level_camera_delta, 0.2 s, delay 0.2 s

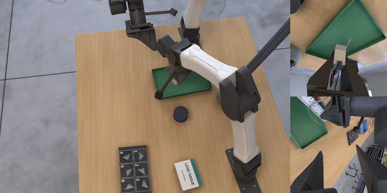R 15 990 759, 15 58 -80, 4 -81 -59, 75. L 101 1092 682, 24 90 37, -68 -11 72, 19. Camera 1169, -2 87 49, 100 2 0

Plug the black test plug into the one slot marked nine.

R462495529500526488500 L502526510493501489490
